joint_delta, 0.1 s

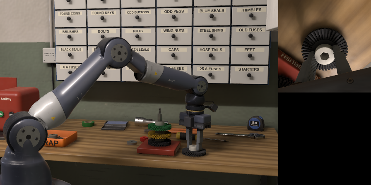R joints 38 55 50 0 75 -19, 528 -371 30, -1 1 -100, -34 -94 0, 32. Torso joints 448. Camera -778 -781 406, 89 43 -13, 44 -90 0

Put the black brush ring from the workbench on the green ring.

R500497498500505500468
